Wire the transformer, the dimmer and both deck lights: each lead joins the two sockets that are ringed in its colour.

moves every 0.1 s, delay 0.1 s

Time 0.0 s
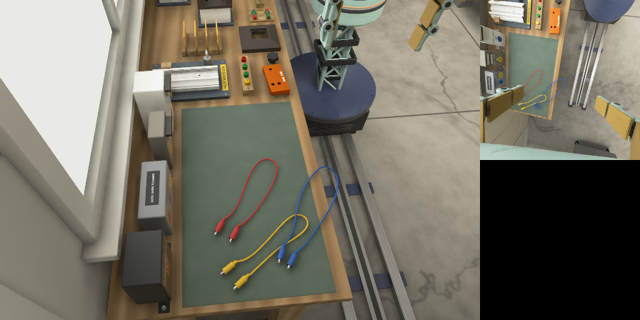C555 R564614400490599487599512512176e590454498

hold
B505500500
B516500500
B531500500
B544500500
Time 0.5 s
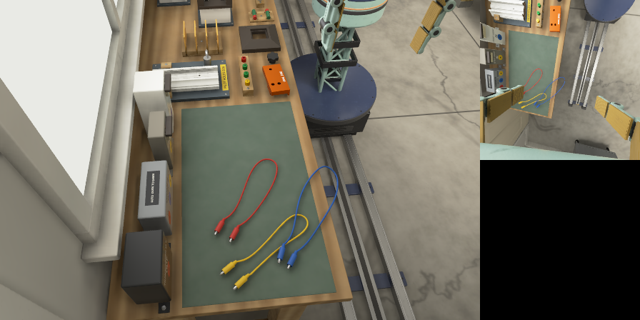C555 R564614396490599486599512512176e590453496

B550500500
B548500500
B541500500
B528500500
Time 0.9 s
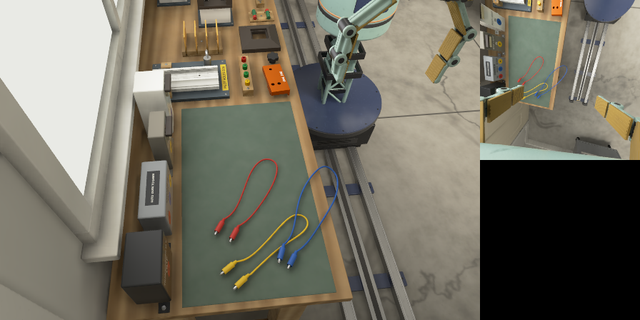C555 R566615375490599487599512512176e592453476

B512500500
hold
hold
hold
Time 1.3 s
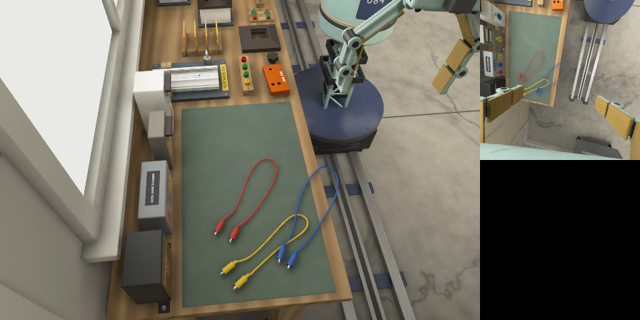C555 R567614370490599487599512512176e593454468

hold
hold
R490503500501497500460
R478507501503493500460
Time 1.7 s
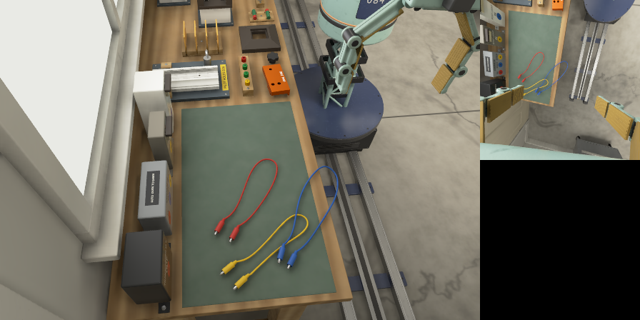C555 R567615370490599487598512513176e593453469

R463511501505487500460
R454513501508481500460
R449515501510477501460
R448516501510474503460
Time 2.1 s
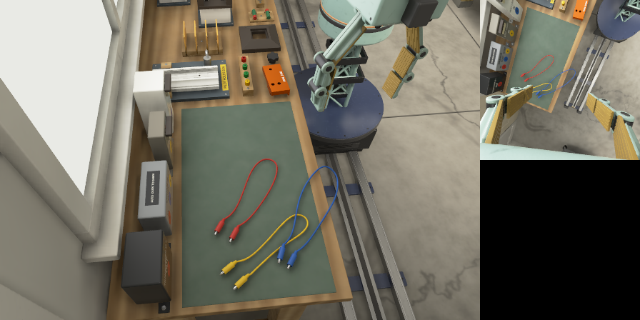C555 R550619370493600494593509536135e584459464

R450515502510471506460
R450514502510470508460
R451514501510469509460
R450514501510469511460
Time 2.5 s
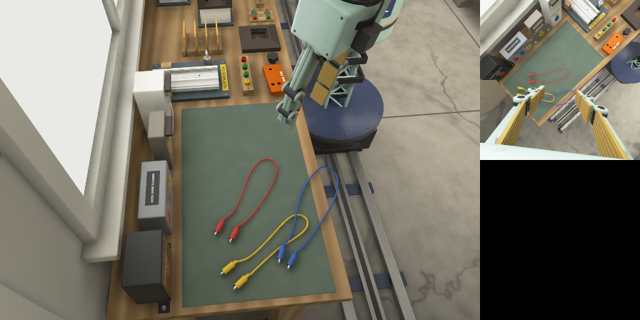C555 R528626371487599505567505574077e573469455

R450514501508469512460
R450514500507469513472
R448514501505471514500
R448514500503473514500
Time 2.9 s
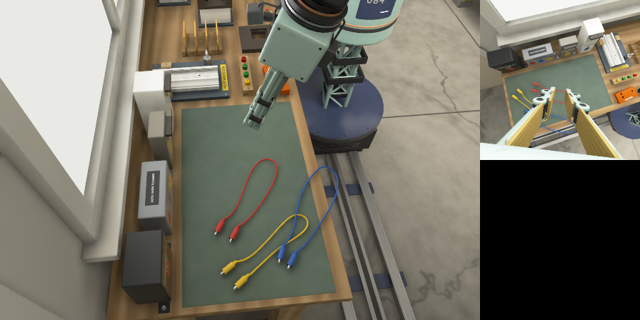C555 R505632372470595507526501597027e567476450

R449514501501476512500
R454513500500480510500
R466509500500487507500
R480505499499493505500
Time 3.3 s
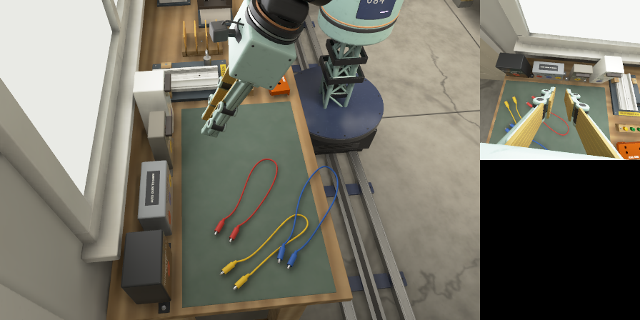C555 R484639372456590498494499600027e559479450

R491501499
R498500499499499502500
hold
hold
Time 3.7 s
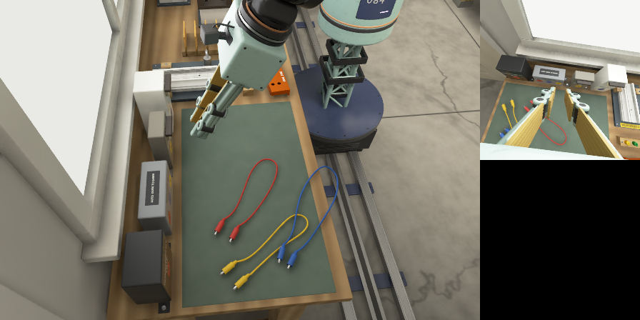C555 R480639372454589495489500599027e556480450

R507503493500498500500
R516507485500495500500
R527512474500491499500
R535517466500486498500
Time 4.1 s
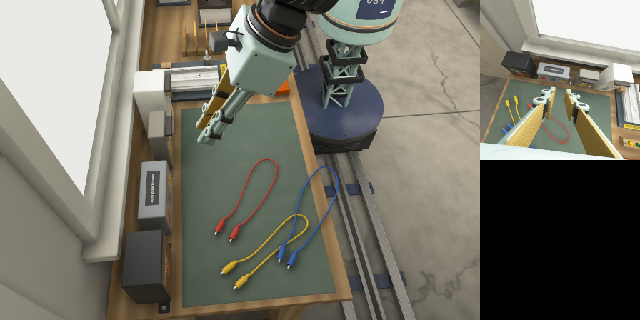C555 R485641367454589493484500599027e558481449

R538520462500481498500
R539521463500478498500
R538522464500476497500
R536524465501476496500
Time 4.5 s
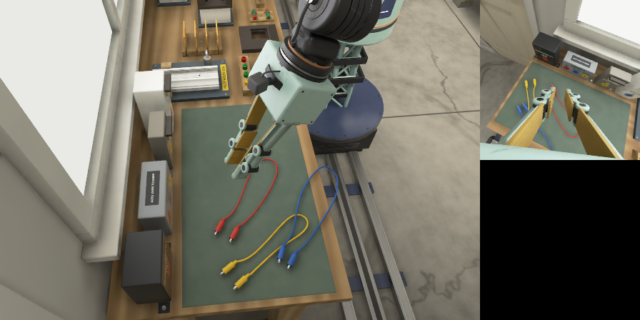C555 R502650352460590482457499590027e564486442

R534526467501476496500
R534528468500476496500
R532529469500477496500
R531531471500479497500
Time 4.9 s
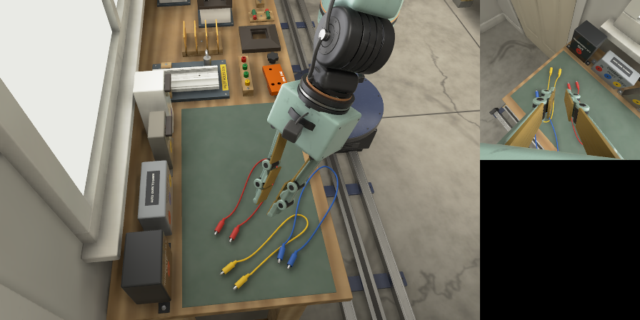C555 R517662337471592474429498570027e567494435

R529533472500482497500
R526532476500486498500
R518525482499490498500
R512516489498494498500
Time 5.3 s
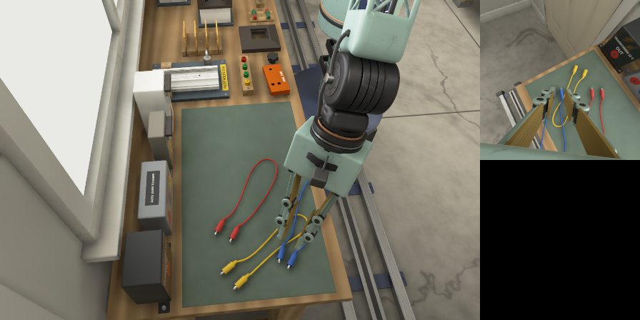C555 R528675326480593471414498552027e569506426

R505507495
hold
hold
hold
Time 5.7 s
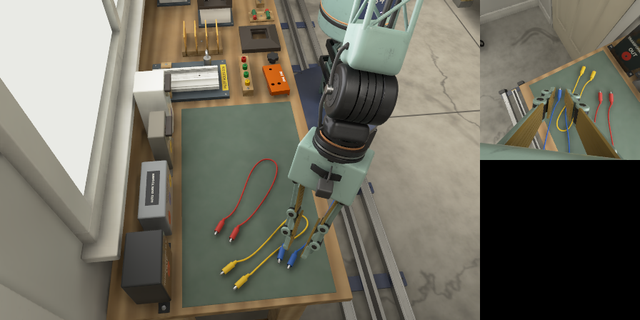C555 R531678324482593468413500549027e569510424

R500506500500500500494
R500512499
R501521499
R501526500
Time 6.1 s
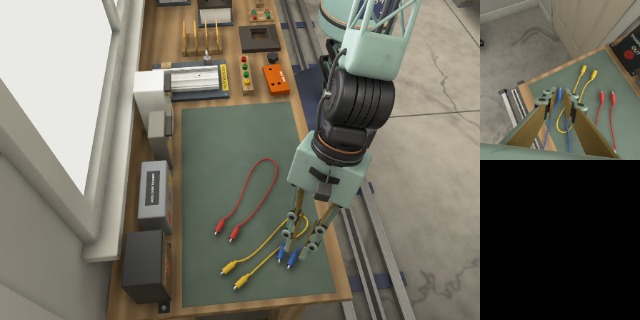C555 R531682324483593469413500549021e568511423

R500525499
R500520500
R500513500
R500508500
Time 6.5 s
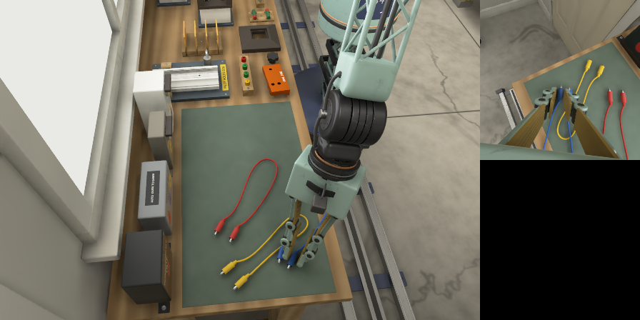C555 R531692324483593469413500549021e567519420

R500504500
hold
hold
R500500500500500500479
hold
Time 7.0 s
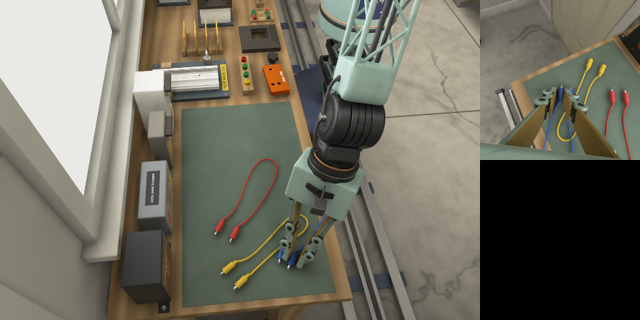C555 R531693324482593468413500549021e567520419

hold
hold
hold
hold
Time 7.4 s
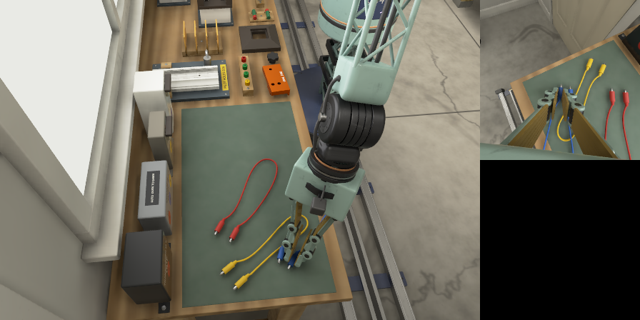C555 R531693324482593468413500549012e567520419

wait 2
R499491501
R496480503
R489467509501505500500
R480462516501510499500
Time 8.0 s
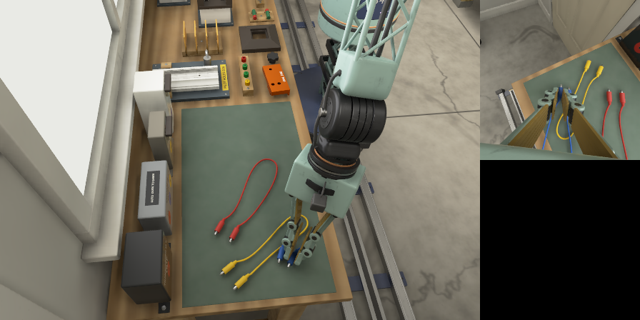C555 R530689325482593468413500549012e567517421

R472466523501515499500
R465474527501519500500
R461484529501522501500
R460490529501523501500
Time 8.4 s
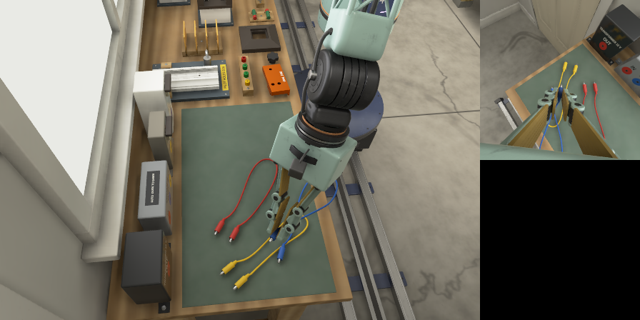C555 R519675333477593472424501565012e564505428

R458496528501524501500
R458501529501525501500
R457506528501525501500
R456510525501524502500
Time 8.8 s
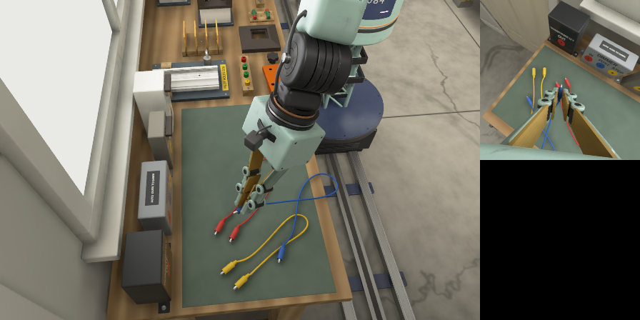C555 R501673346470593481452502588012e557503432

R455516522501522502500
R455520518501519501500
R458521512501514501500
R465518506500508501500
